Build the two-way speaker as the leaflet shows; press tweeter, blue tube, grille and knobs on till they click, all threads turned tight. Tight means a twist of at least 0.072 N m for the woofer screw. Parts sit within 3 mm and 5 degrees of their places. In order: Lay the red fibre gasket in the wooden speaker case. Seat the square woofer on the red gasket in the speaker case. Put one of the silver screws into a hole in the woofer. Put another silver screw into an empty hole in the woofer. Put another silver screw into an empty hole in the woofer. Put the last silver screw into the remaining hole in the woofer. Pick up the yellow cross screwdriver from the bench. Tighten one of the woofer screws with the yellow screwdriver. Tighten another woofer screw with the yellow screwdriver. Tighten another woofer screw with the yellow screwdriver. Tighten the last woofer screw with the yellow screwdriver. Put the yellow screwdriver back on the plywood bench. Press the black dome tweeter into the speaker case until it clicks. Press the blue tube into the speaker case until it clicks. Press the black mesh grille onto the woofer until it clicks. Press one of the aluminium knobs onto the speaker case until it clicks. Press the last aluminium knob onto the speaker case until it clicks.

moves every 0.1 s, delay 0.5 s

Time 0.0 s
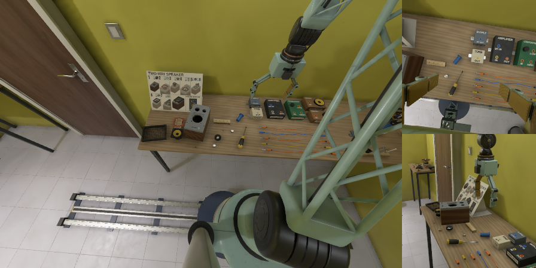C559 R597644398500600500600500494176e578464332 E504559

hold
B500498503
B500494511
B500488521
B500481532
B499474542
B498469551
B497464559
B495460566
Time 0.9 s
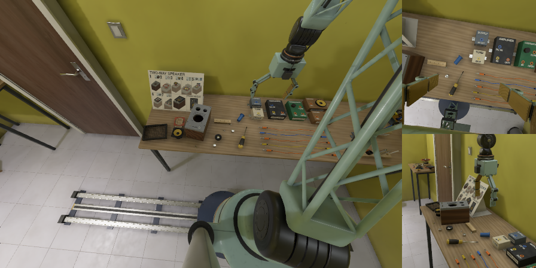C559 R597644398500600500600500494176e578464332 E504559

B492457570
B488454574
B486453577
B484453578
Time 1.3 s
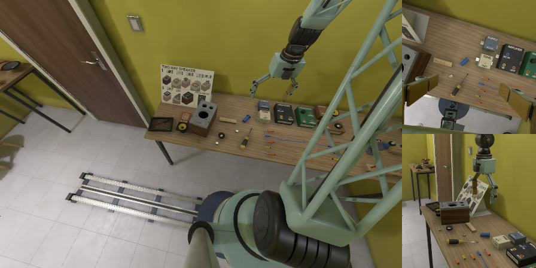C559 R597644398500600500600500494176e578464332 E504559

B480455577
B478458575
B478461571
B477466566
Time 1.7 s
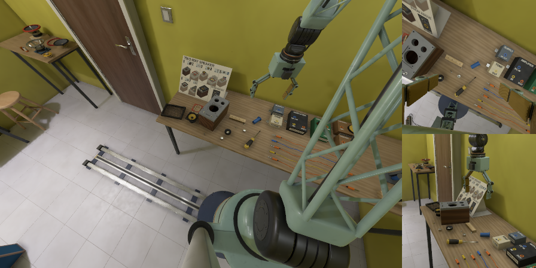C559 R597644398501600499600499494176e578464333 E504559

B478471559
B480476552
B482481543
B486486534
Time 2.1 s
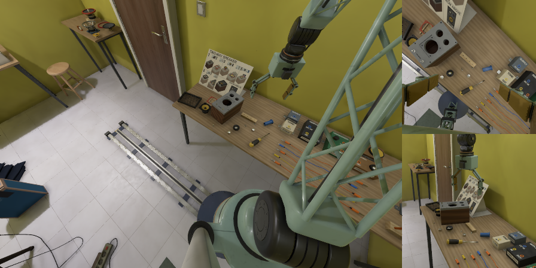C559 R597644398501600500600499494176e579464333 E504559

B490491524
B495495513
hold
hold
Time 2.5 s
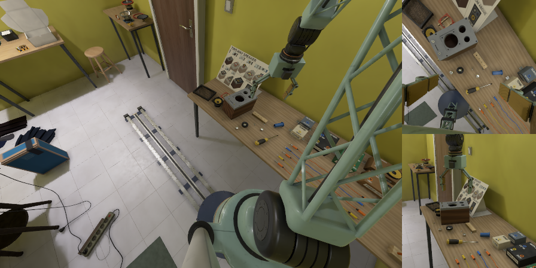C559 R597645398501600499600499494176e578464333 E504559

hold
hold
hold
R500502500
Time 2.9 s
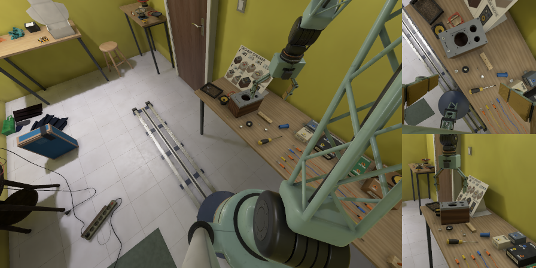C559 R597644398501600500600499494176e578464332 E504559

R500507500e500507500
R500514500e499514499
R500518500e499519499
R500521500e500521501
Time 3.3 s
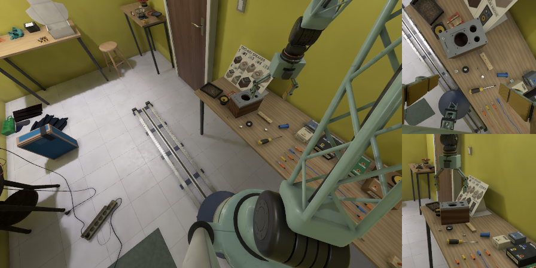C559 R597644398500600500600500494176e578464332 E504559

R500526500e501523504
R500524500e500522503
R500520500e499520500
R500518500e499519499
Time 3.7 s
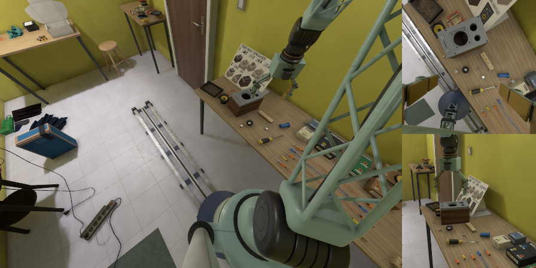C559 R597645398500600500600500494176e578463332 E504559

R500520501e500520500
R500520500e499520500
R500520500e499520499
R500520500e499520499
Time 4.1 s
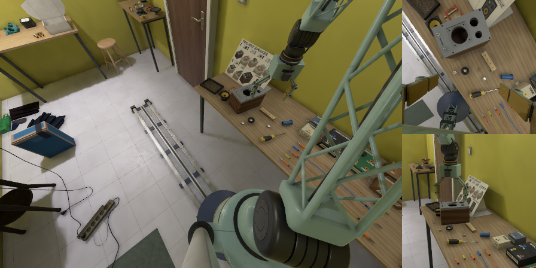C559 R597646398500600500600500494176e579464333 E504559

R500520500e500520500
R500519500e499519499
R500520500e500520500
R500520500e500520500
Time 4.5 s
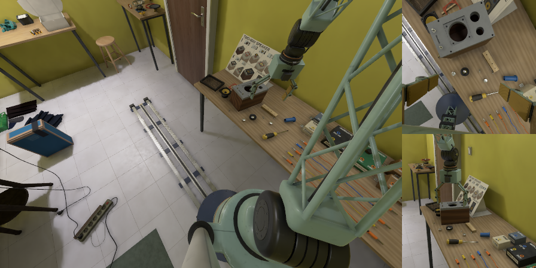C559 R597646398500600500600500494176e579463334 E504559

R500520500e500520500
R500520500e499520500
R500520500e499520499
R500520500e499520499
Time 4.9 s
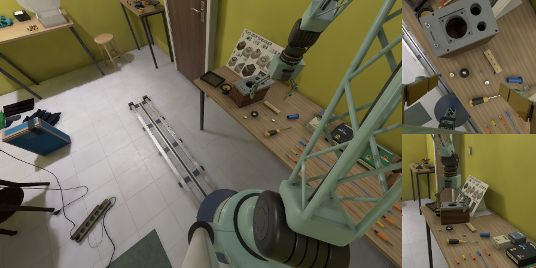C559 R597646398500600500600500494176e579463333 E504559

R500517500e499519498
R500512500e498515496
R500507500e499509497
hold
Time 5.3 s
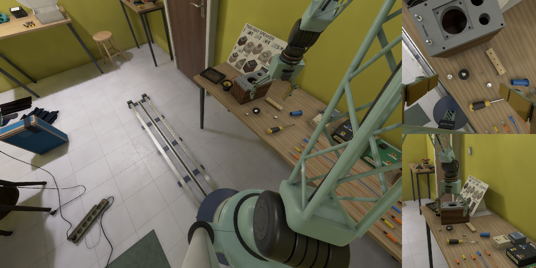C559 R597646398500600500600500494176e579463333 E504559

hold
E499499
E486486
E459459
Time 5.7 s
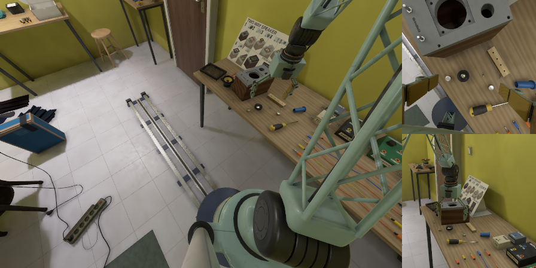C559 R597644398500600500600500494176e578463332 E504559

E429430
E409411
E411413
E434435
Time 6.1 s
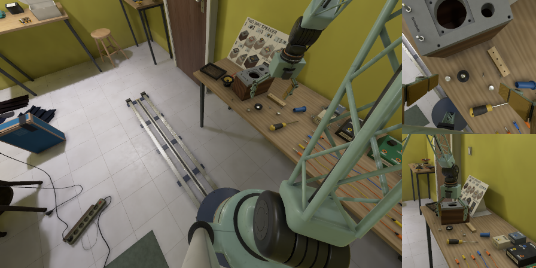C559 R597644398500600500600500494176e578464332 E503559

hold
hold
hold
hold
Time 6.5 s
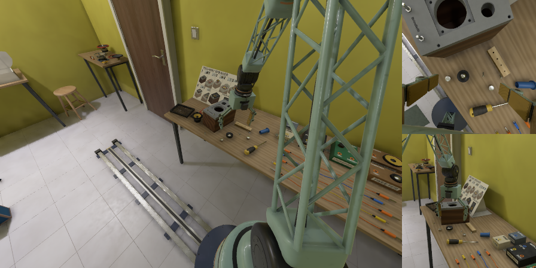C542 R544650416500600500597500524176e545470347 E486542

hold
hold
R499498501500499500460
R494487505500492498460
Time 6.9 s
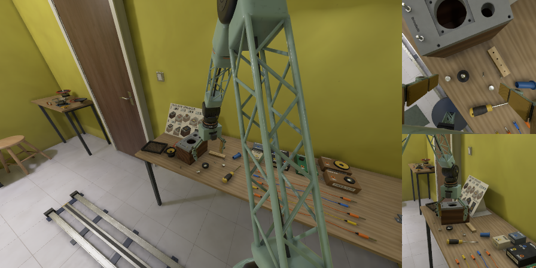C533 R511654419500600500592500540176e524474352 E477533

R487474510499483497460
R478462516499475495460
R472456523499472494460
R465456528500477494460
R461463533500484495471
R456474537501492497500
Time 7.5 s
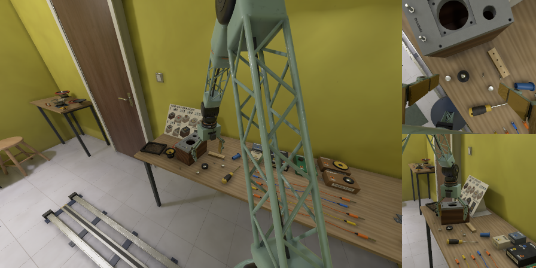C532 R509652420501600500589499545167e523473351 E476532

R453484540503499499500
R451493543505504500500
R450501544506509501500
R451510543506513502500
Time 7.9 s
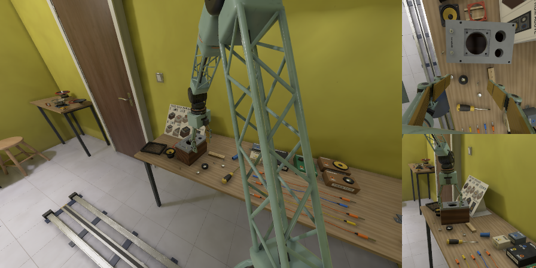C532 R497634430509600501566493575110e515470345 E476532

R453517542507516503500
R456526541508520504500
R462534539508524505500
R471540533507529506500
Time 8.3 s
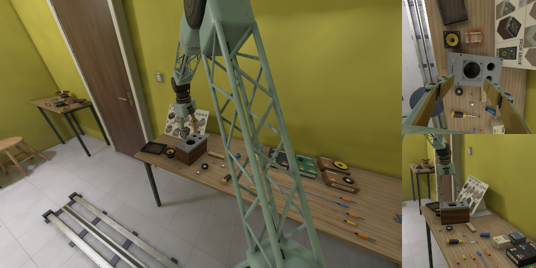C532 R477625447512599504563489577095e504477351 E476532

R480542525505532508500
R489540518504532509500
R495537513503532509500
R501535509501533508500
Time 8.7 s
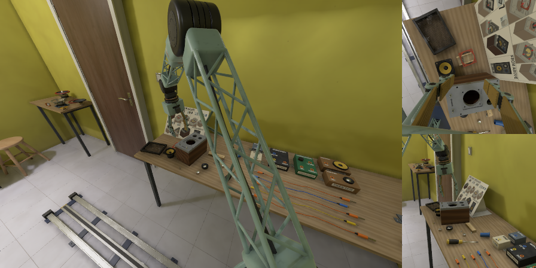C532 R457631465512599508580486558095e491492364 E476532

R505533506500532507500
R507526504500525506500
R506518502500518504500
R503509501500510502500
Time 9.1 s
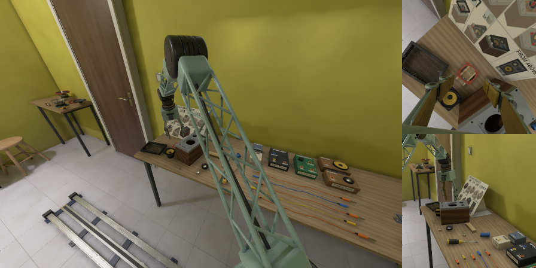C532 R447649476508599508598491515095e485508376 E476532

hold
hold
hold
hold
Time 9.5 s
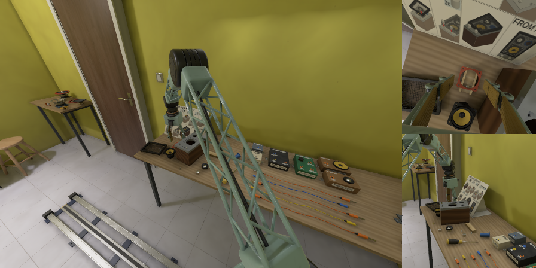C532 R449662479502600505595500470096e487516383 E476532

R499508499497500501500
R498516498495500501500
R499522499496500500500
R500518500
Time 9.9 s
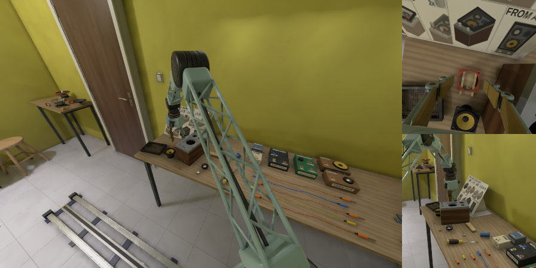C532 R449665479501600505592501461095e488517384 E476532

R501511500
R500503500500500501483
hold
hold
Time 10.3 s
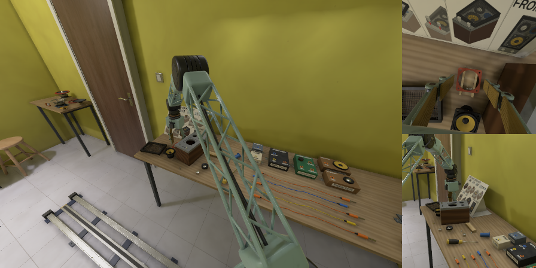C532 R449669479500600501592500461095e488520386 E476532

R500499500
hold
hold
hold
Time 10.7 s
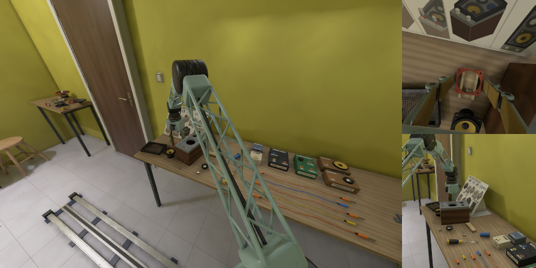C532 R449673479500600500592500461095e487524388 E476532

R500489500
R500477500500499499500
R496461501501497498500
R493452501502495497500
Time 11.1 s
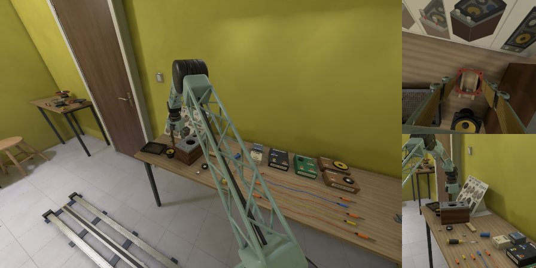C532 R449673479500600500592500461081e487523388 E476532

R496443497502495496500
R502443493502497496500
R511446487501499496500
R520452480500502497500
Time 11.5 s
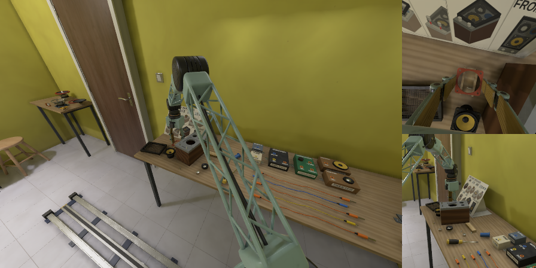C532 R449666479500600501593500463081e488521386 E476532

R532470472499506499500
R541489466497511502500
R545505464496514504500
R545513464495515504500
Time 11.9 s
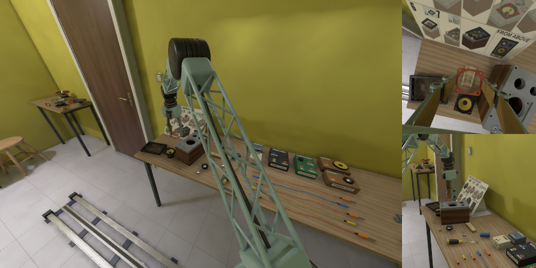C532 R448641477505600505595497468081e488508377 E476532

R540516468495514503500
R533516473496512502500
R519513485497507501500
R506511495
